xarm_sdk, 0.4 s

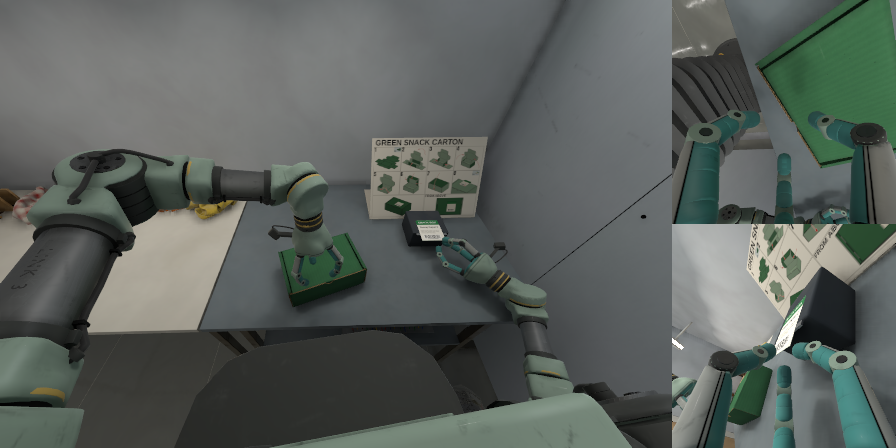R 498 -416 872, 85 52 0, 0 0 -100, 23, tips 0 -19 147, 17 10 146, -17 10 146. L 416 -7 940, -17 -3 -99, 96 21 -17, 62, tips 0 39 146, 34 -19 146, -34 -19 146. Base. Head -8 46. Camera 105 -13 1434, 68 -9 -72, -14 -99 0
right.set_servo_cartesian([497.7, -416.5, 872.2, -89.9, 0.0, -58.6])
right.set_gripper_position(136)
right.move_thumb(0.0, -18.8, 146.6)
right.move_index(17.2, 9.8, 146.1)
right.move_middle(-16.7, 10.0, 146.5)
left.set_servo_cartesian([416.3, -7.4, 939.5, -170.1, -0.2, 102.3])
left.set_gripper_position(373)
left.move_thumb(0.0, 39.4, 146.2)
left.move_index(34.1, -19.4, 146.5)
left.move_middle(-33.9, -19.2, 146.3)
base.move(0.0, 0.0, 0.0)
head.move(-7.9, 46.1)

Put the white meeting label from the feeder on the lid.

right.set_servo_cartesian([523.6, -402.1, 869.8, -89.9, 0.0, -58.6])
right.set_gripper_position(124)
right.move_thumb(0.0, -18.7, 147.2)
right.move_index(16.2, 9.2, 146.8)
right.move_middle(-15.8, 9.4, 147.1)
left.set_servo_cartesian([416.5, -7.3, 939.5, -170.1, -0.2, 102.3])
left.set_gripper_position(375)
left.move_index(34.1, -19.3, 146.4)
left.move_middle(-34.4, -19.7, 146.5)
